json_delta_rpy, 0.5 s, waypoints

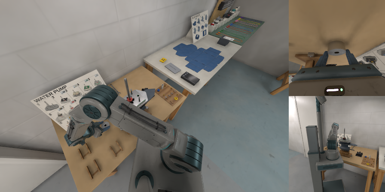R 183 487 28, 59 -26 -76, 40 91 0, 58. Base. Head 9 55. Camera -5 161 740, 57 9 -82, 15 -99 0

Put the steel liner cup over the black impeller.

{"arm": {"position": {"x": 3.7, "y": -31.5, "z": 183.8}, "grip": 0.49}}
